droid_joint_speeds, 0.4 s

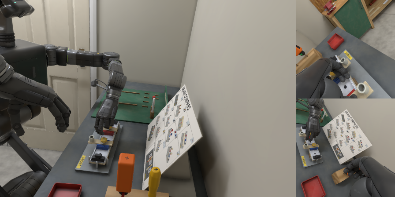R joints 108 57 -69 72 107 -92 -28, 518 -351 312, 0 0 -100, 64 77 0, 64, tips 14 7 124, 21 86 126, 4 87 126, -13 87 122, -27 89 109. L joints 92 29 -89 91 105 -56 -29, 482 5 74, 0 0 -100, -9 100 0, 38, tips 20 -19 125, 24 -71 125, 6 -71 125, -10 -40 66, -21 -39 60. Torso joints 265. Base. Camera 846 -651 593, -23 87 -43, 94 31 11

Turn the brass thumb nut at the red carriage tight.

[0.00, 0.00, 0.00, -0.01, 0.00, 0.00, 0.00, 0.33, 0.000, 0.000, 0.000, 0.000, 0.000, 0.000, 0.000, 0.000, 0.000, 0.000, 0.000, 0.000, 0.000, 0.000, 0.000, -0.01, 0.05, 0.02, 0.00, 0.02, -0.02, -0.05, 0.61, -0.008, -0.007, 0.000, 0.000, 0.000, 0.000, 0.000, 0.000, 0.000, 0.000, 0.000, 0.000, 0.000, 0.000, 0.000, 0.000, 0.000, 0.000, 0.000]
